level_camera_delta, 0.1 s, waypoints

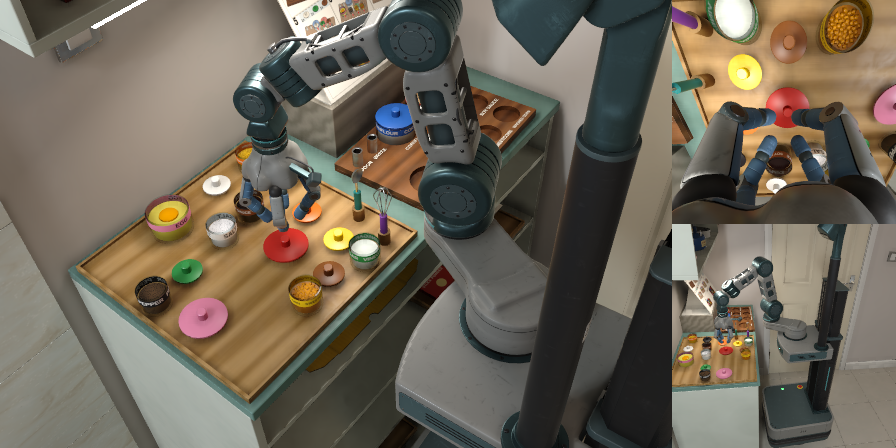R -164 921 930, 0 100 0, -100 0 -4, 36, tips 0 -28 157, 27 0 157, 0 27 158, -27 0 157. Base. Camera 1838, -5 72 70, 100 7 0

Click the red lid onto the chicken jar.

R496513495500500500501t500500499i500500500m500500499r500500500 B500500500
